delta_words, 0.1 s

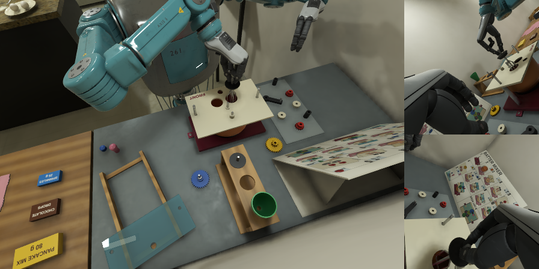R 59 395 413, 3 100 -4, 82 -5 -57, 0, tips 15 38 124, 17 55 126, 6 45 63. L 285 411 567, -20 86 -46, 35 50 79, 28, tips 16 -25 125, 21 -68 125, 4 -69 125. Base. Camera 603, -7 87 49, 100 8 0

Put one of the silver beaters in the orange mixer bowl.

R down 28t502511496i501488496m500500500 L right 0 open 1t500500499i500501500m500500500 B500500500
